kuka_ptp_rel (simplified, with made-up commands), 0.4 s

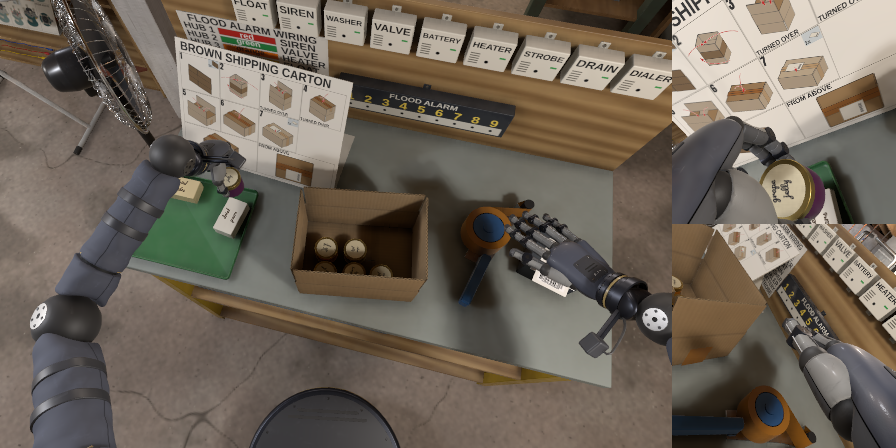R joints 21 99 -35 112 122 -29 -38, 473 -388 231, 18 13 -97, 80 56 23, 27, tips 55 104 74, 26 141 100, 4 151 106, -17 144 98, -40 123 85. L joints 62 34 -52 75 53 -76 29, 668 226 166, -17 -7 -98, -98 5 17, 46, tips 15 -13 124, 24 -74 126, 7 -74 125, -10 -41 57, -22 -41 51. Torso joints 797. Base. Camera 242 -37 992, 37 3 -93, 5 -100 -1

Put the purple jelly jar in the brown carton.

R: PTP_REL {A1 -0.03, A2 -0.08, A3 0.00, A4 -0.06, A5 -0.04, A6 -0.01, A7 -0.03}
R: GRIP(27.1)
L: PTP_REL {A1 5.51, A2 -8.11, A3 -1.69, A4 7.78, A5 3.10, A6 -8.84, A7 1.18}
L: GRIP(31.7)
